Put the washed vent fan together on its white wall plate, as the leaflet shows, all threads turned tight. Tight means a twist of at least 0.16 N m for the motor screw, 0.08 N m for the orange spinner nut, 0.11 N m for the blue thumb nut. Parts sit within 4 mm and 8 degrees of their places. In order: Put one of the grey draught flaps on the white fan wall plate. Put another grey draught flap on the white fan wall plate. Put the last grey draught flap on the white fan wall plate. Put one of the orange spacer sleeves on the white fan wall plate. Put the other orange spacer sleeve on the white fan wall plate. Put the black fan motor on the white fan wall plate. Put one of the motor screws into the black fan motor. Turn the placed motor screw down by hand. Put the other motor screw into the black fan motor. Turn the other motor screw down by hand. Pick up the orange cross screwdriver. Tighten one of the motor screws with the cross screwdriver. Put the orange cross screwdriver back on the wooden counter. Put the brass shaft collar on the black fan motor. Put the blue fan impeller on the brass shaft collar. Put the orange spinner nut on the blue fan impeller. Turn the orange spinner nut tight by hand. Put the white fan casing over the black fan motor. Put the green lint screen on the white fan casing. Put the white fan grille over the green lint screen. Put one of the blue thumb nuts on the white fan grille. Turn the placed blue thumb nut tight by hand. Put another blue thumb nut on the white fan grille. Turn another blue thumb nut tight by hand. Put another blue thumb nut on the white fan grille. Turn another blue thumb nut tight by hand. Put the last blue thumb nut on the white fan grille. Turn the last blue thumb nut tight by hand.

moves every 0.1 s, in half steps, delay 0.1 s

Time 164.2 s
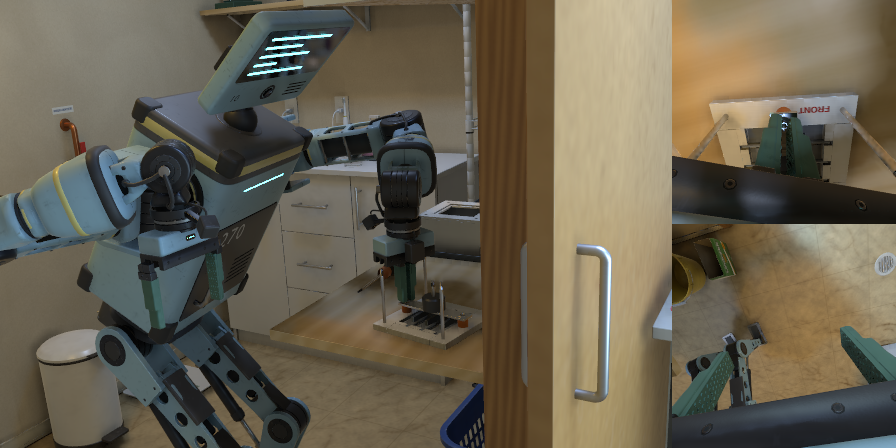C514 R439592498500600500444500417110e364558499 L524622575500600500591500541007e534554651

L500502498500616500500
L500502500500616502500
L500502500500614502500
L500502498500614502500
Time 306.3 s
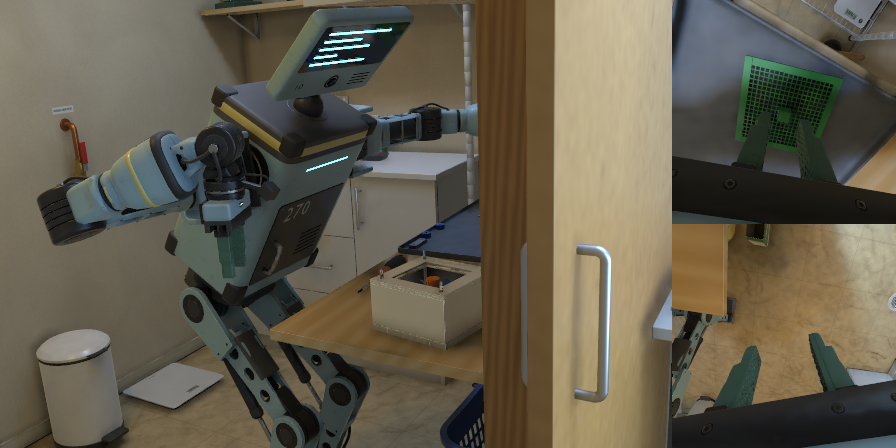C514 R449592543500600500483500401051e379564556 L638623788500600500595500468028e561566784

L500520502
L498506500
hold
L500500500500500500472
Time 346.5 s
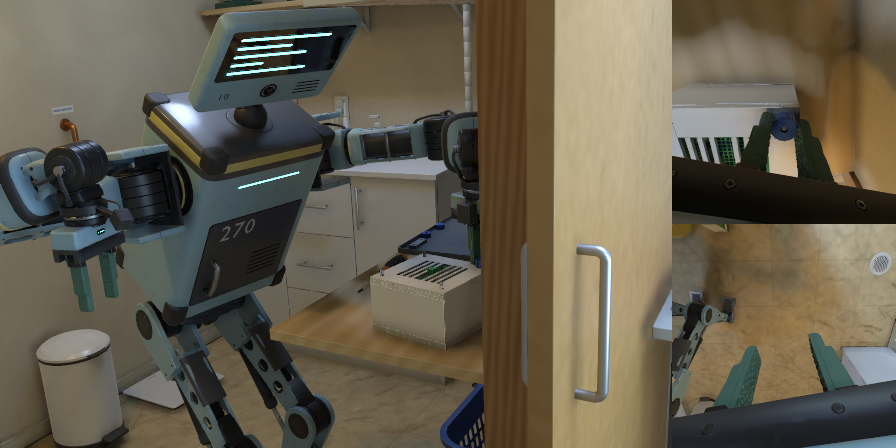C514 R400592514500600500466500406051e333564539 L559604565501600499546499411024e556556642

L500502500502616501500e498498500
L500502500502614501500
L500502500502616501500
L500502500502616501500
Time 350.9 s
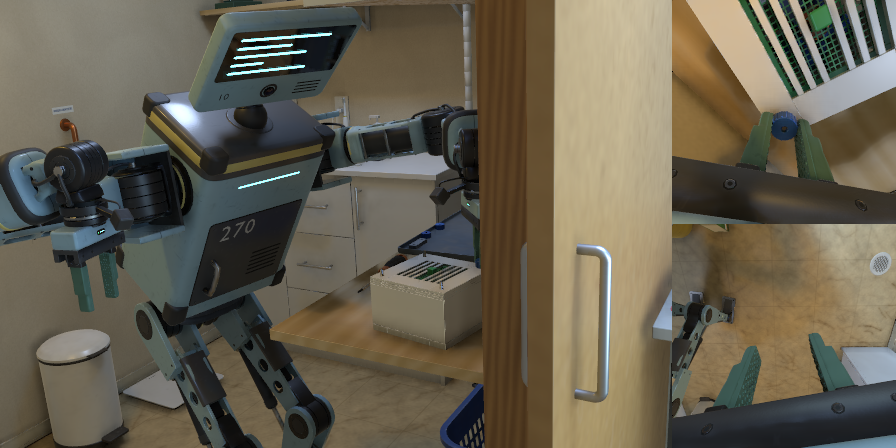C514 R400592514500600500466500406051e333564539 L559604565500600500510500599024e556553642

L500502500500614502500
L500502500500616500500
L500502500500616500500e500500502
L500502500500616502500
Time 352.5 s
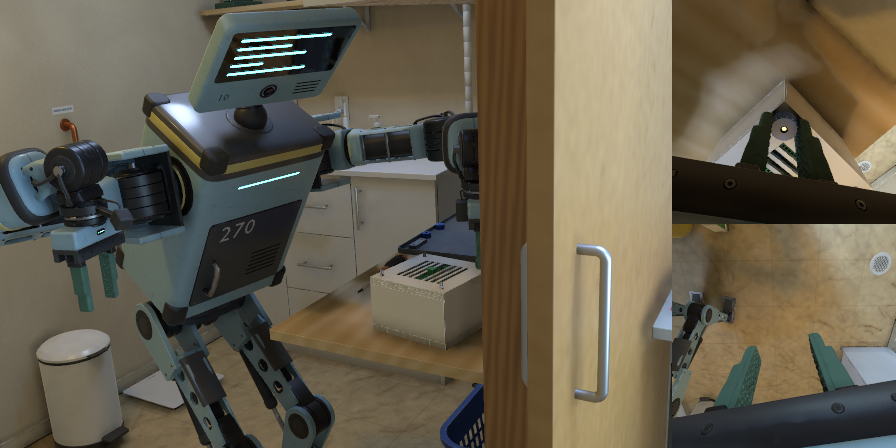C514 R400592514500600500466500406051e333564539 L559604565500600500473500404024e556556642

L502502500500616500500
L502502500500616500500
L502500500500610500500
L502500500500568500500
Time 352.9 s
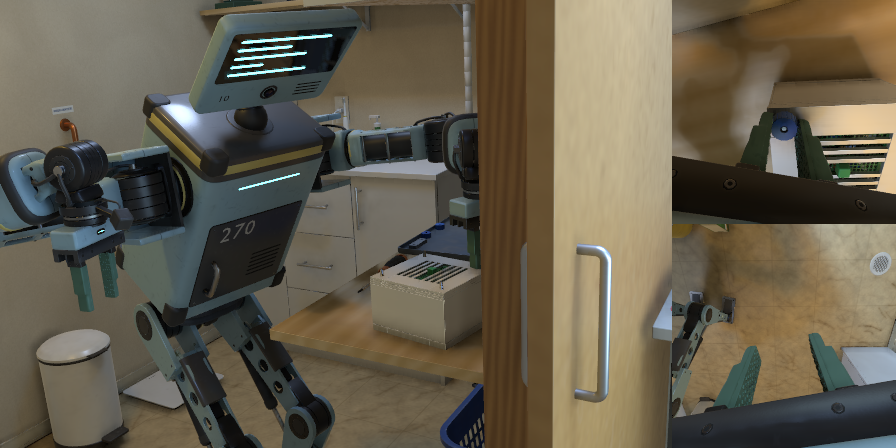C514 R400592514500600500466500406051e333565539 L559604565500600500410500457024e556557642

L501500498500524500500
hold
hold
L500500500500500500510
L500500500500500500508
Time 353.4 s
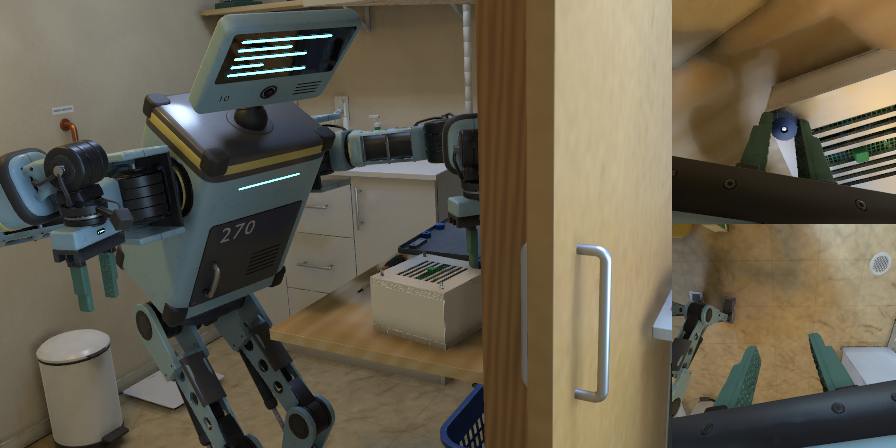C514 R400592514500600500466500406051e333565539 L559604565500600500403500477024e557557642

hold
L500500498
L500500498500492500500
L500500500500452500500
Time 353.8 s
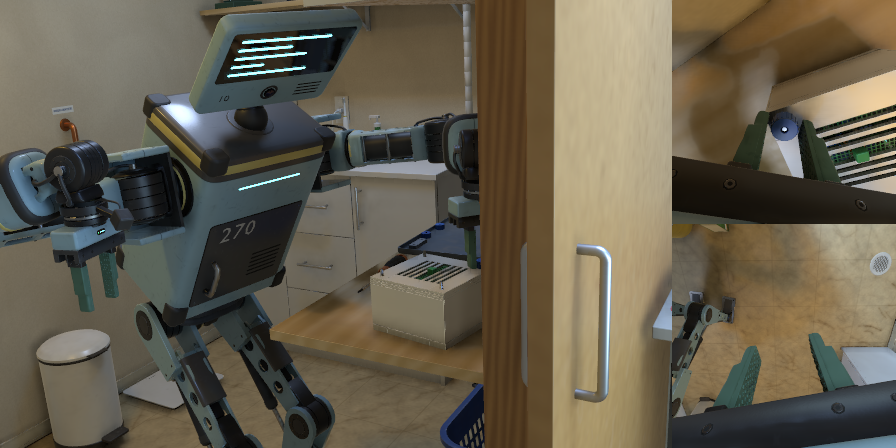C514 R400592514500600500466500406051e333565539 L559604565500600500403500476032e556557642

L500500500500408500500
L500500500500388500500e499488502
L500500500500384500500
L500498500500384498500
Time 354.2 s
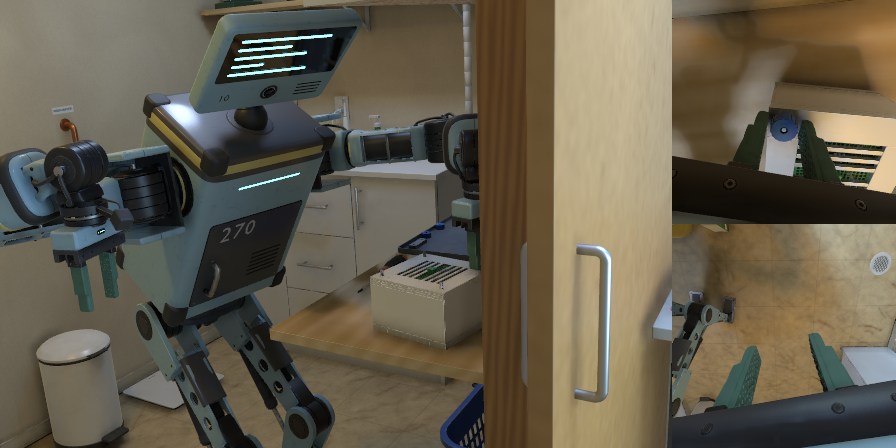C514 R400592514500600500466500406051e333564539 L559604565500600500438500422032e556555642

L500504500500384498500
L500500500500384498500
L500498500500384500500
L500498500500384500500
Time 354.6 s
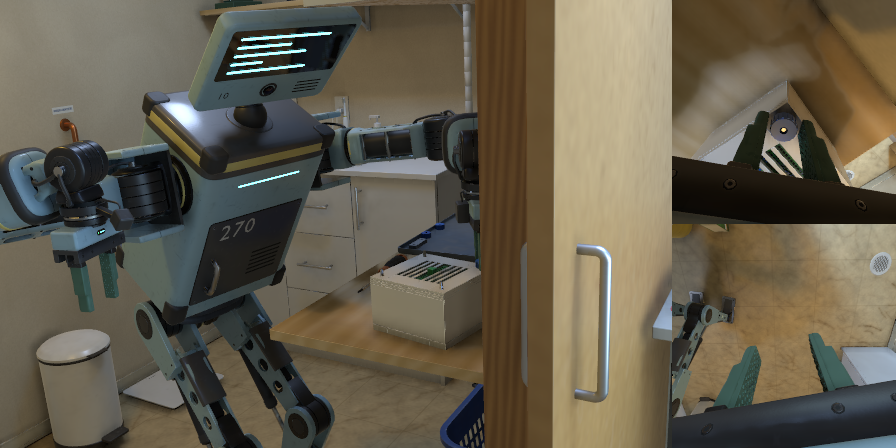C514 R400592514500600500466500406051e333564539 L559604565501600500508500400032e556556642

L500500500500386500500
L500500500500386500500
L500500500500384498500
L500500500500382498500
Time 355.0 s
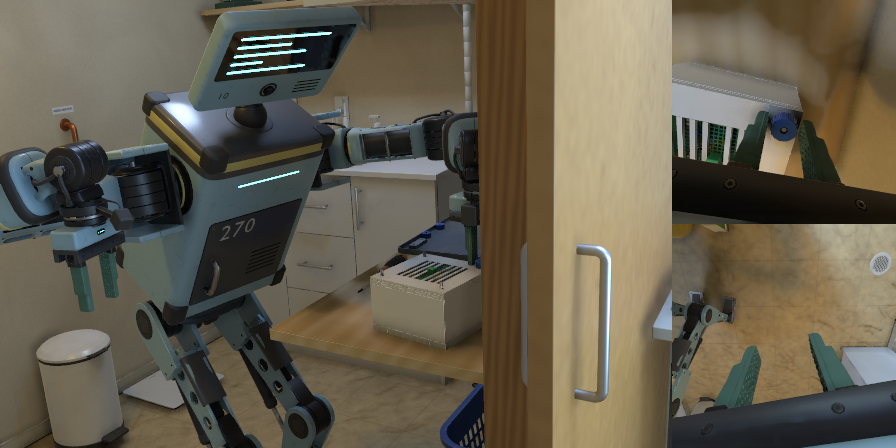C514 R400592514500600500466500406051e333564539 L559604565500600500580500440032e556555642

L500500500500384498500e500492500
L500500500500384500500
L500500500500382500500
L500498500500384498500
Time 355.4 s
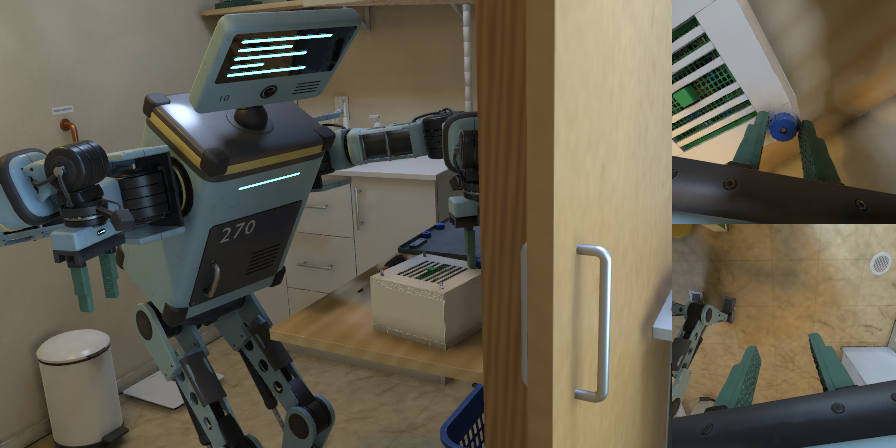C514 R400592514500600500466500406051e333565539 L559604565500600500598500522032e556554642

L500500500500384498500
L500500500500386498500
L500500500500384500500e500486500
L500500500500384500500
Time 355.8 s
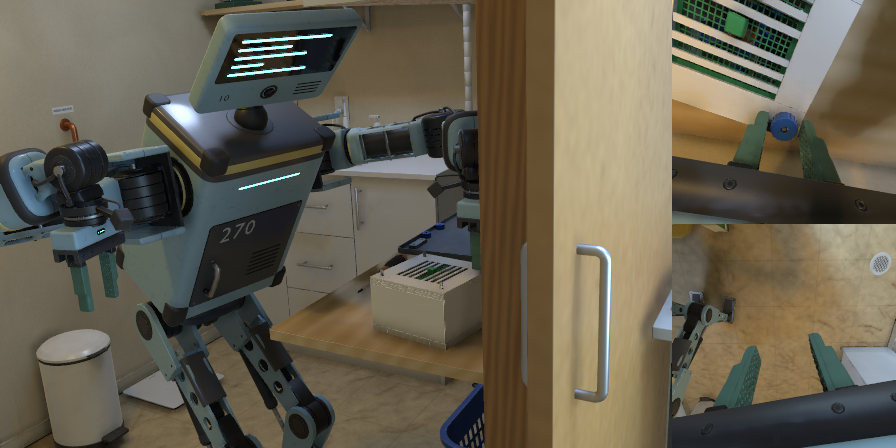C514 R400592514500600500466500406051e333565539 L559604565500600500548500588032e556553642

L500500500500392500468
L500502500500432500500
hold
L500498500500496500500
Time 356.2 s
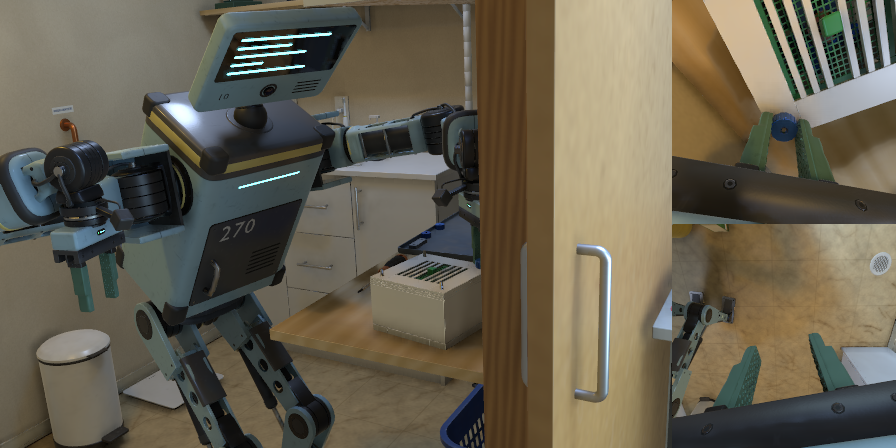C514 R400592514500600500466500406051e333564539 L559604565500600500478500597024e556552642

L500498500500508500500
L500500500500550500500
L500500500500592500500
L500500500500612500500
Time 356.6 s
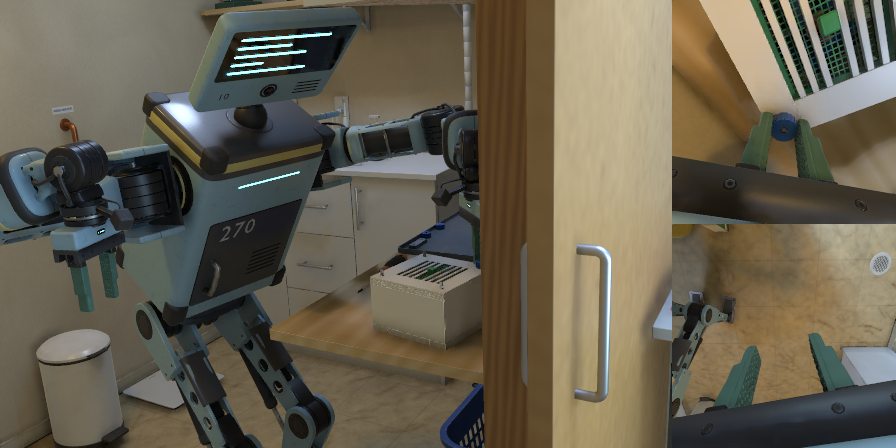C514 R400592514500600500466500406051e333564539 L559604565500600500501500600024e556552642

L500500500500616500500
L500500500500618500500
L500500500500618502500
L500500500500618502500
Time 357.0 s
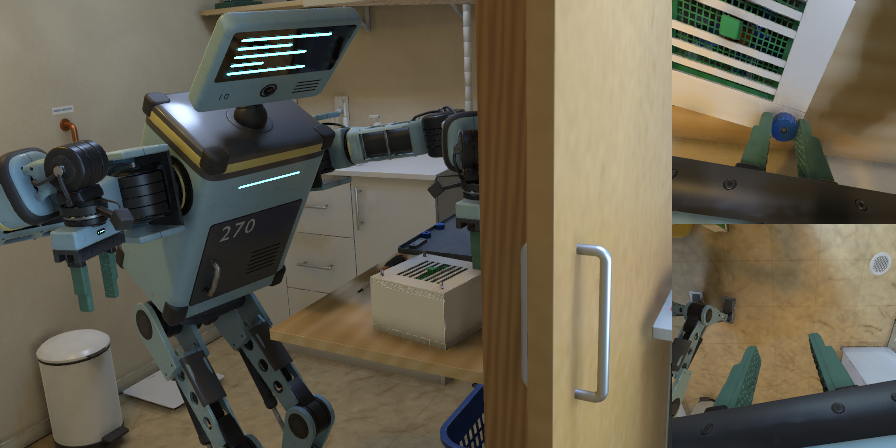C514 R400592514500600500466500406051e333564539 L559604565500600500576500565024e556554642

L500500500500618500500
L500500500500618500500
L500500500500618502500
L500500500500618502500
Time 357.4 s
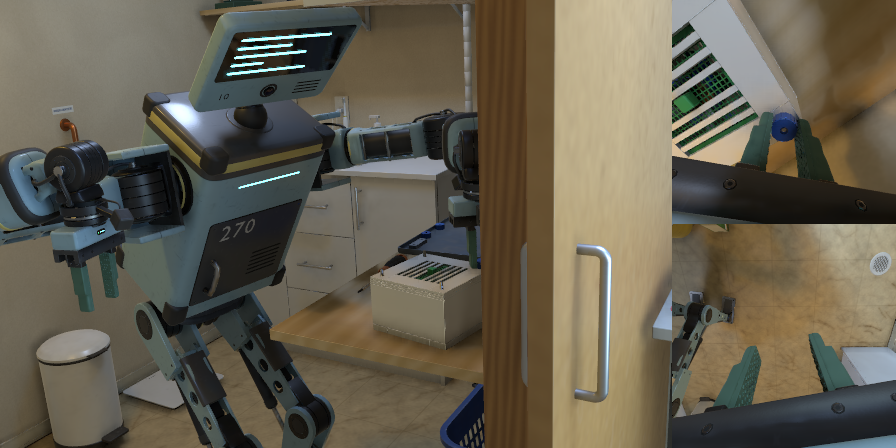C514 R400592514500600500466500406051e333564539 L559604565500600500599500484024e556555642

L500500500500620502500e500498498
L500500500500618502500
L500500500500616502500
L500500500502618501500
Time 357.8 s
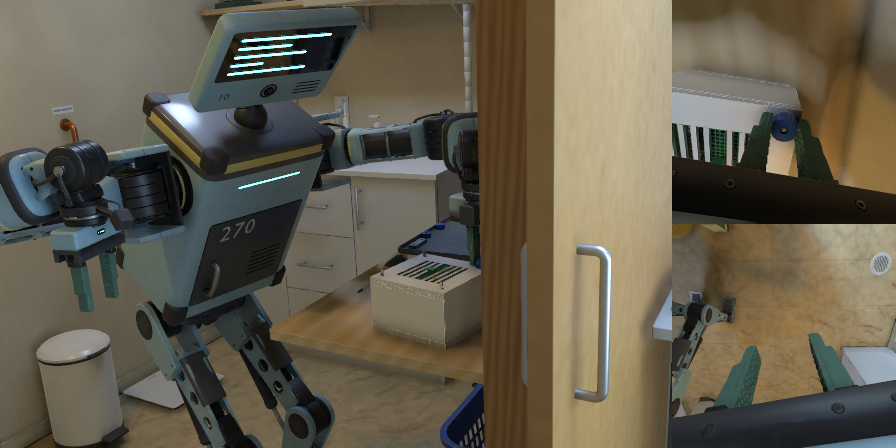C514 R400592514500600500466500406051e333564539 L559604565500600499551499414024e556556642

L500500500502620501500
L500502500502620501500
L500502500500614502500
L500502500502602501500
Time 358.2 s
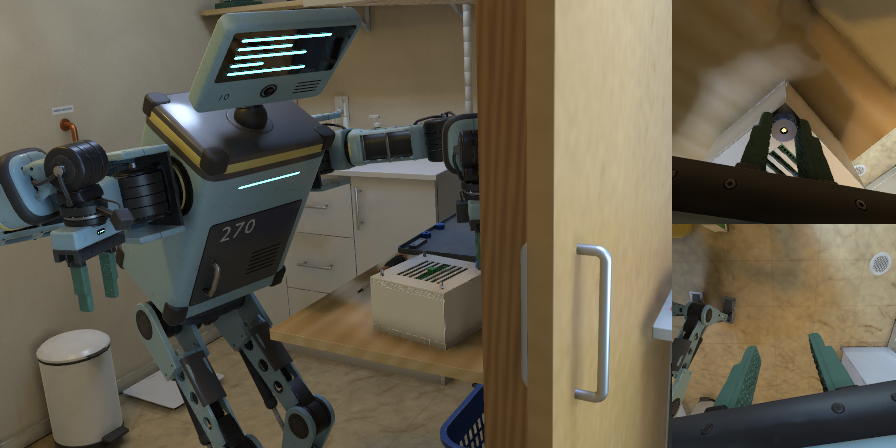C514 R400592514500600500466500406051e333564539 L559604565500600499477500403024e556557642

L500502500502588500500
L500502500500572500500
L500502500500556500500
L500502500500534500500
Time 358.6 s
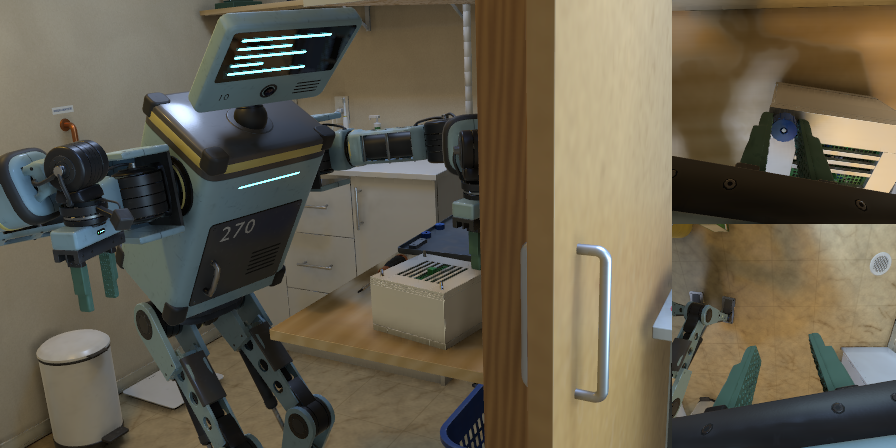C514 R400592514500600500466500406051e333564539 L559604565500600499419500441023e556558642

hold
hold
L500502500500524500500
L500502500500542500500
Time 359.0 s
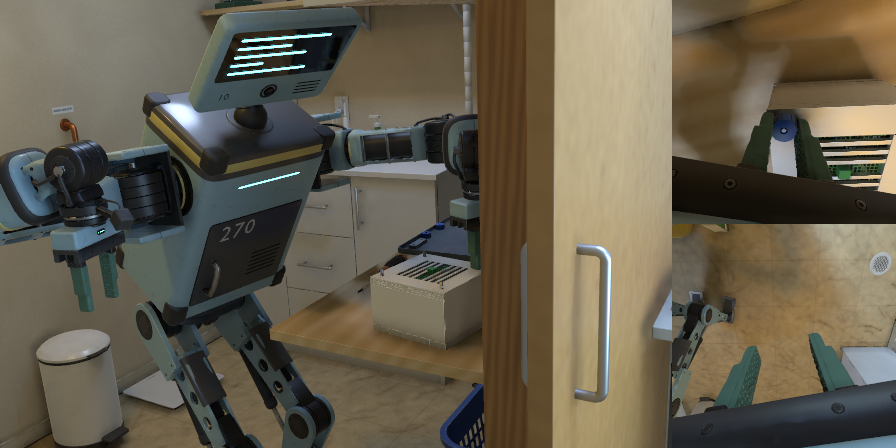C514 R400592514500600500466500406051e333564539 L559604565500600499414500449022e556558642

L500502500502534500500
hold
hold
L500502500500502500500
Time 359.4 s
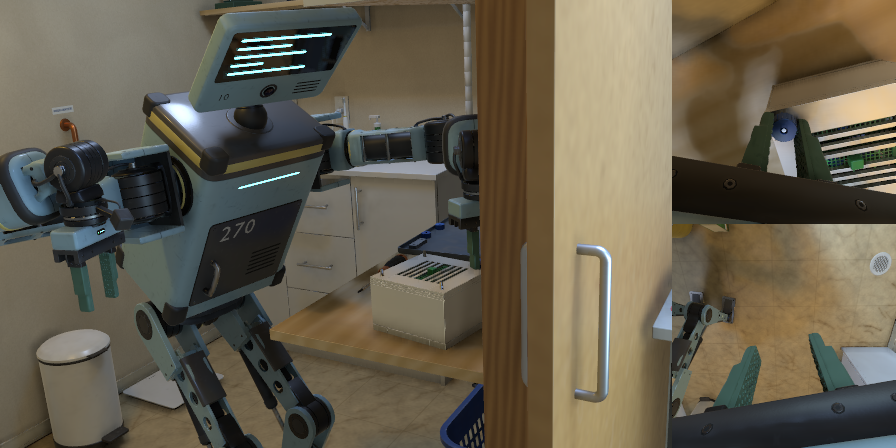C514 R400592514500600500466500406051e333564539 L559604565500600500406500467022e556558642

L500502500500502500510
hold
hold
hold
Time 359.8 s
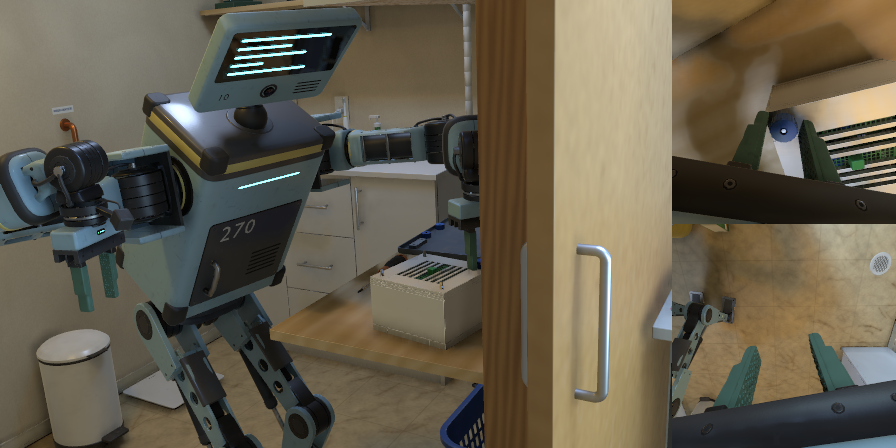C514 R400592514500600500466500406051e333564539 L559605565500600500405500468032e556558642

L500500500500492500500
L500498500500456500500e500492498
L500498500500416500500
L500498500500398500500
